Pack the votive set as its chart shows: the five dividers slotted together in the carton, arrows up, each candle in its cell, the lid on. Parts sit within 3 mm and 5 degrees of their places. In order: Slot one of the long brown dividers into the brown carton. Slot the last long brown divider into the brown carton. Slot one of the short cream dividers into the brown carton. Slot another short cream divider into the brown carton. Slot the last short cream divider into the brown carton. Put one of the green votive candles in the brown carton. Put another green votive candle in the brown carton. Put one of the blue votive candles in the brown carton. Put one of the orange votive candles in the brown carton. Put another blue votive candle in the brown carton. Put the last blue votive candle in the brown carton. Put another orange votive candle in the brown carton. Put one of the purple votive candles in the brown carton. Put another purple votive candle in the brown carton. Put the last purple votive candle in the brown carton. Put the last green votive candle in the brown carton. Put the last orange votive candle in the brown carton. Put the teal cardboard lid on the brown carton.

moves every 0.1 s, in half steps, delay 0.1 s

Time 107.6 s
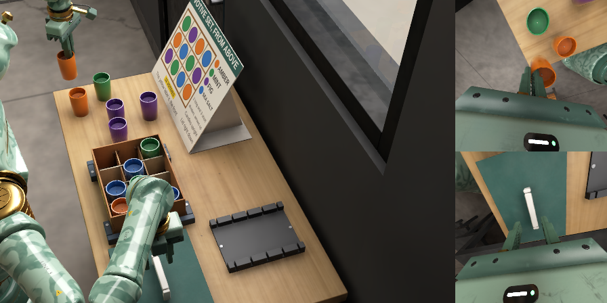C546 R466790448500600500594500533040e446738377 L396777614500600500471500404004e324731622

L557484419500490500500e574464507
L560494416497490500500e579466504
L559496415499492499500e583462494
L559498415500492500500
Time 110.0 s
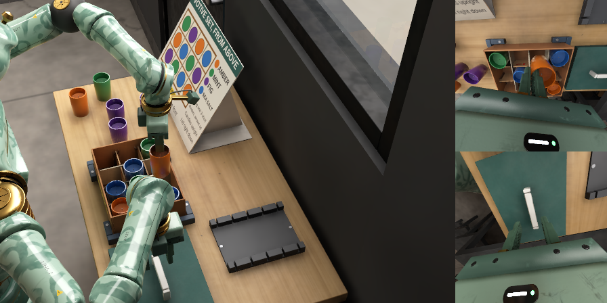C546 R466790447500600500594500533040e446738377 L464778521499600500508500400004e411713569

hold
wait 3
L499518499
L499540499
L500556500
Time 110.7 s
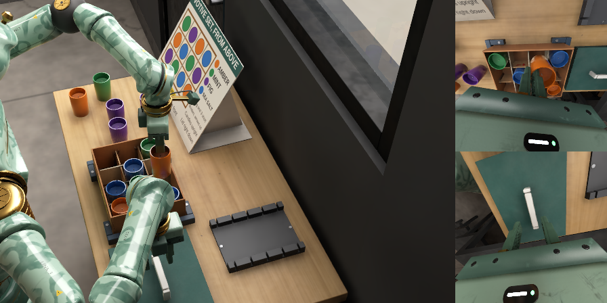C546 R466790447500600500594500533040e446738377 L464781521499600500508500400004e412716570

L500562500
L499560499
L499552499
L499542499
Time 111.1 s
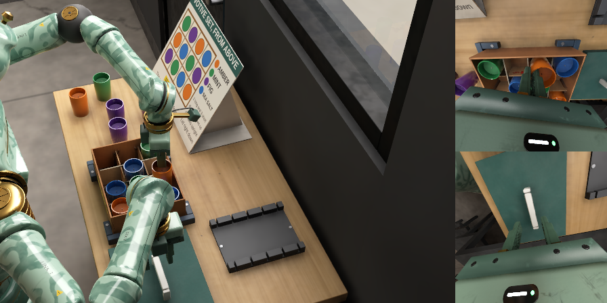C546 R466790447500600500594500533040e446738377 L464796521499600500507500400004e414723570

L500532500
L499518501
L497508500500498500510
hold
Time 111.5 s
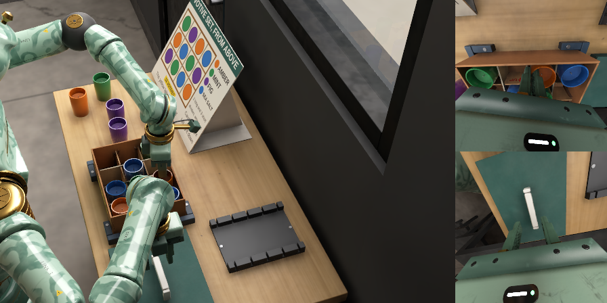C546 R466790447500600500594500533040e446738377 L464801521499600500508500400004e414726570

L500500500500500500500
hold
hold
hold
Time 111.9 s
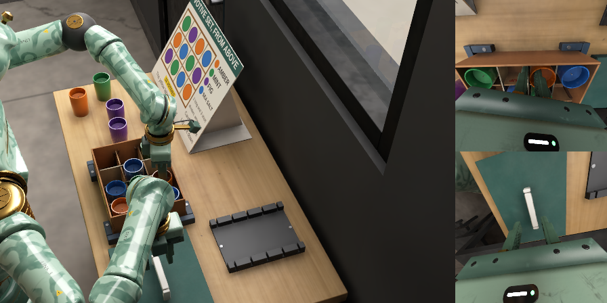C546 R466790447500600500594500533040e446738377 L464801521499600500508500400014e414727570

L496468502
L492438506
L475434526
L456448549
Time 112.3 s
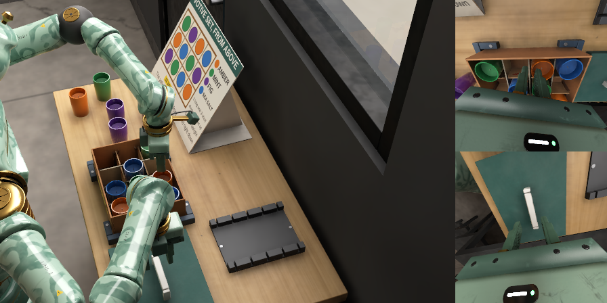C546 R466790447500600500594500533040e446738377 L462791523500600500508500400014e412720573

L444468565
L437486572500500500506
L435496574
L434500572
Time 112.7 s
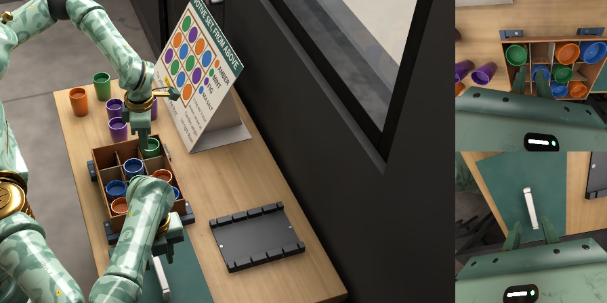C546 R466790447500600500594500533040e446738377 L447787540501600499508499400020e401715590

L434502572
L435502574
L441506568
L449510556
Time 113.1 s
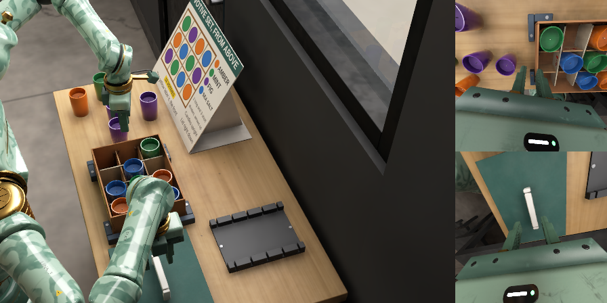C546 R466790447500600500594500533040e446738377 L436787553501600499508499400020e386715605

L466514539
L478518523
L490512510
hold
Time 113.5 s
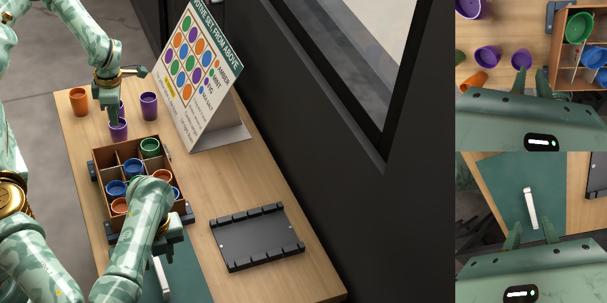C546 R466790447500600500594500533040e446738377 L431790559500600500508500400020e381717609

hold
hold
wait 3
L503528500
L507552498
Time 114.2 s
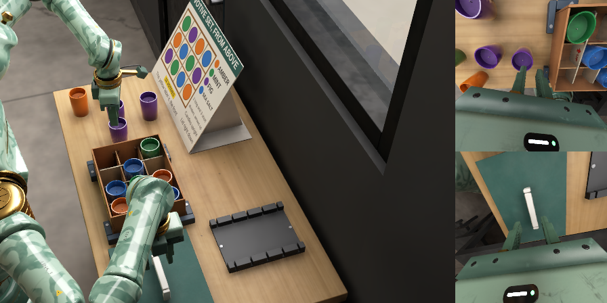C546 R466790447500600500594500533040e446738377 L431795559500600500508500400020e382718609

L506552500
L501538501
L499520499
L499506499
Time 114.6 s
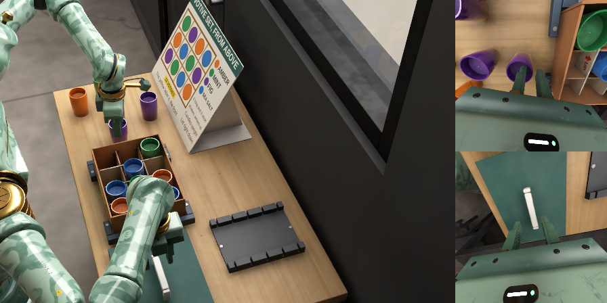C546 R466790448500600500594500533040e446738377 L432802559500600500508500400020e384724609

hold
L500498500501500499480
hold
hold
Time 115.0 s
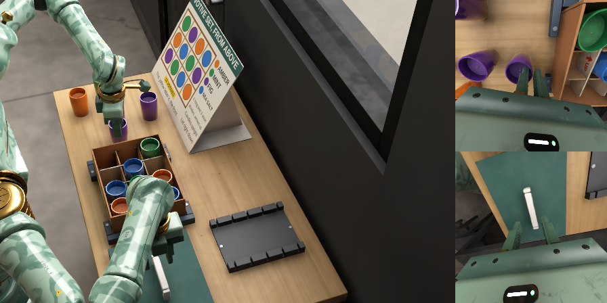C546 R466790447500600500594500533040e446738377 L432802559500600500508500400004e384724609

hold
hold
hold
L497464500
L497430500
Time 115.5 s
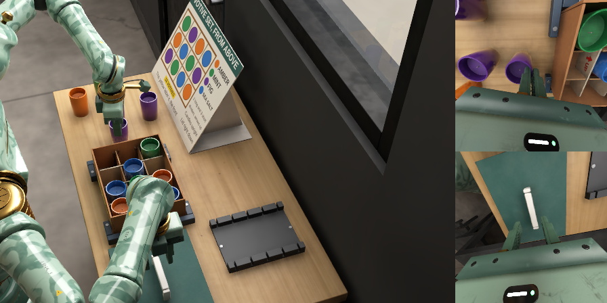C546 R466790447500600500594500533040e446738377 L432801559500600500508500400004e383722609

L499408499
L498402493
L493412466499500501500
L487436435
